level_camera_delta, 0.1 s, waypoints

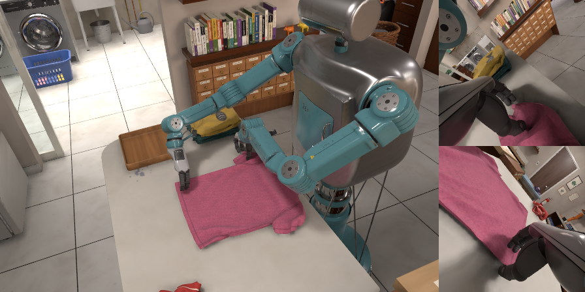R -200 883 934, -11 99 -5, 28 -1 -96, 41, tips 15 19 125, 21 75 125, 4 75 125. L 41 884 1089, 0 100 0, 41 0 -91, 45, tips 15 -17 124, 21 -77 125, 4 -77 125. Base. Camera 899, -4 61 79, 100 7 0

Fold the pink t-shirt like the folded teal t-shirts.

R499502501500500501501t500500500i500501500m500500500 L500502499500499501499t500499500i500501500m500501500 B499500500
